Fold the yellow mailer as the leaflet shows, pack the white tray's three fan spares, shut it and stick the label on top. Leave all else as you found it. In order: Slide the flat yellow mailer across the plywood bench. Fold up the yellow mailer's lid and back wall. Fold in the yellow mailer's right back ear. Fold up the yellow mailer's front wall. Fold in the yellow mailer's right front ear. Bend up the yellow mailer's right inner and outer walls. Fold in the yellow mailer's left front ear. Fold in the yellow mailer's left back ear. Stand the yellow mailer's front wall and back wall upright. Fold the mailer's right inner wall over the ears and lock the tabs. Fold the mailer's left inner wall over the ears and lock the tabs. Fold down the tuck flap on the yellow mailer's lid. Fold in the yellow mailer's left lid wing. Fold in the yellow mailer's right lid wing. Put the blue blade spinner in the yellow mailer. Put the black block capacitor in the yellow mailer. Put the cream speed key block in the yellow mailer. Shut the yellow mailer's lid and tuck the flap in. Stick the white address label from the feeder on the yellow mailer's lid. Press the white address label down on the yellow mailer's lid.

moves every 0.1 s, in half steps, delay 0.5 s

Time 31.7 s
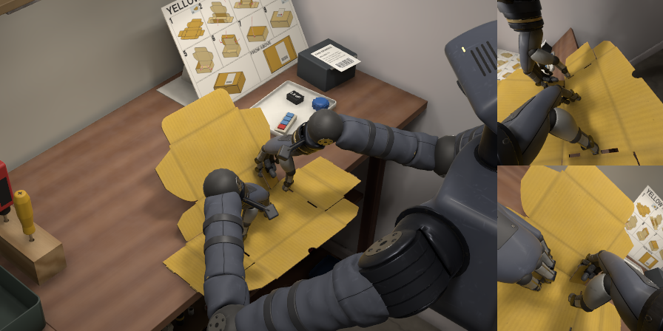C541 R516799581495600497429499570043t515516624i521586625m504564622r487578622l472580609e611780579 L503808553497600506446503416096t517510624i520402627m504395625r487395622l472397603e493774455

R547526431522494514500i501502500m499497499 L495534498491500491500
R542536408523496511500i501502500 L495534498490502489500t497484503
R542536407523498511500e556530437 L495534498490502489500t497484503m501502500
R542538408524498508500i500501500m500499500e556526433 L496534500490502489500t496485503m501502501
R540544416524498508500e557522426 L496534500490502489500m501503501
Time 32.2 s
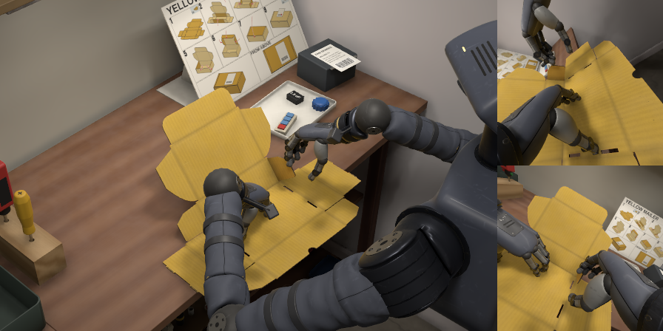C541 R532788580472596494425482564046t515516624i520575626m505581626r487578622l472580609e639782579 L503808553496600506447503415096t517510624i521403626m504395625r487395622l472397603e493774455

R523566438528500507500e551520426 L496534497490502489500t495485503
R506584462528502507500e536516436 L497534499490502489500
R497562484520502504500 Lm501504502
Lt494486502i500501500
R496504506
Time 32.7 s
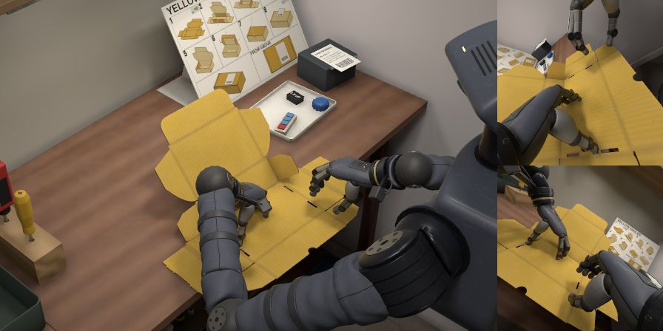C541 R543796558463592512426463556046t515516624i521577626m504578625r487578622l472580609e651788566 L502808554505600501447503415095t517510624i521405627m504395625r487395622l472397603e493773458

Lt493487502i500499500m500505502
hold
hold
R496504506 Lt492487502i500498499
R493504508 Li500497499
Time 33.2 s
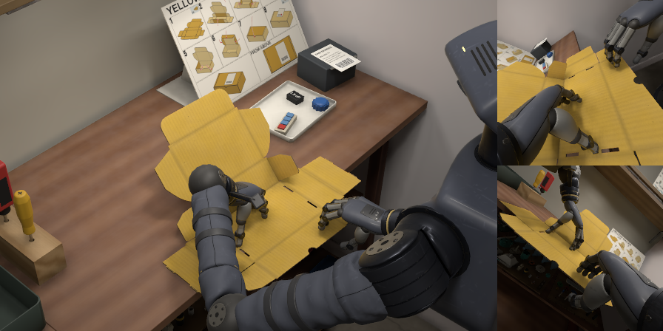C541 R547809548458586529429449548046t515516624i521577626m504577625r487578622l472580609e659791552 L502807554510599498447504415093t517509624i521408627m504394625r487395622l472397603e493772460

Lm500506502
Lt492487502i500492499m500506503
Lt491487502i500492499
Lt491488502i500494499m500506503
L499536498495502498500i500498499
Re507504481 Lt491489501m500506502
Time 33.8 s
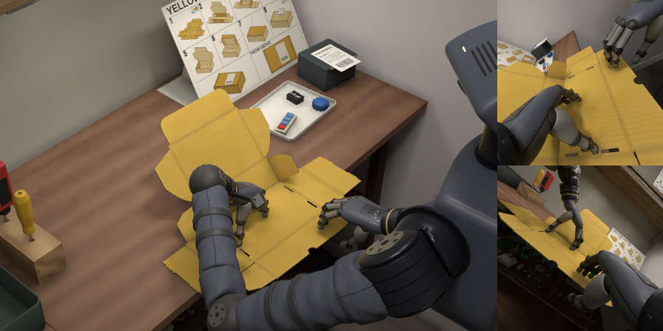C541 R546809549458586529429449548046t515516624i521577626m504577625r487578622l472580609e659791553 L502807554510599498448504415095t517510624i521405627m504394625r487395622l472397603e493772460

Re512508461 L498536496
Re512510456 Li500499500m500506502
Lt491489501
Lt491490501
hold
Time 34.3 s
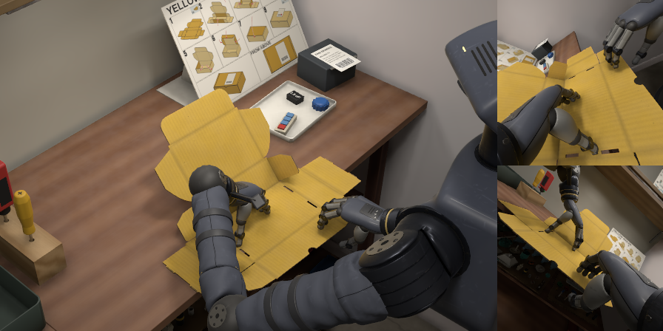C541 R546809549458586529429449548046t515516624i521577626m504577625r487578622l472580609e659791553 L502807554511599499448505415096t516510624i521397625m504395625r487395622l472397603e493773459

Lt491491501
Lt492491501
R495504504
R478496519497502499500 Lt493492501
R459486535497504499500 Lt494493501
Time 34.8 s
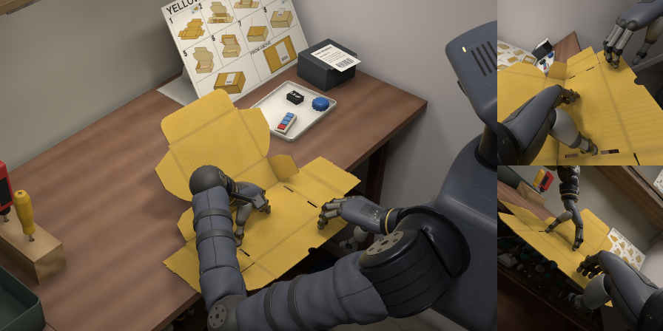C541 R546809549458586529429449548046t515516624i521577626m504577625r487578622l472580609e661793546 L502807554511599499448504415096t514511623i521396625m504396625r487395622l472397603e493773459

R458468538497504499500 Lt495493501
R469454528499502498500 Lt496494501
R472446529 Lt496494501
R465450537t500510500 Lt497495500
R455462544t500513500 Lt498495500m502505501
R450476549t500515500e449496536
R449494551t500515499e457494534 Lt498496500m503505501
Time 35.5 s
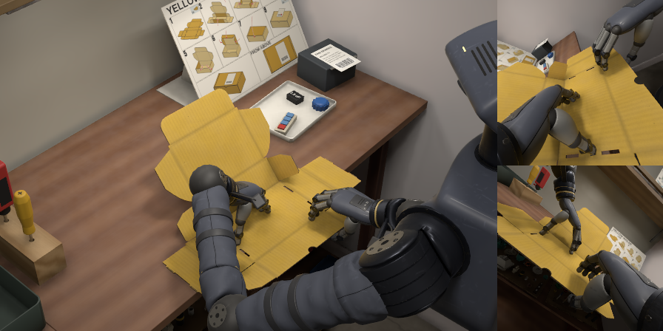C541 R541806554459587529430450551050t515512624i521577626m504577625r487578622l472580609e654795548 L502807554511599499448504415096t512510623i521396625m504396625r487395622l472397603e493773459

R452510552t500516499e467494529
R495512536492494502500t500514499
R551504513481488502500t500512499 Lt498496501m503507502
R583506511477484502500 Lt499496500
R586516523478482500500t498504499
